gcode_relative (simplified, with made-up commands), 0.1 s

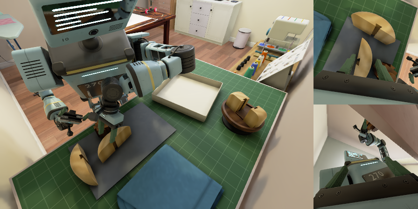R 187 -183 834, 44 57 69, 4 75 -66, 110. L 458 -60 907, 19 -36 -91, -88 -48 1, 59. Base. Camera 841 -10 1416, -64 30 -71, 43 90 -1

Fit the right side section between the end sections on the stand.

T2 G91 G1 X-0.1 Y0.5 Z-8.9
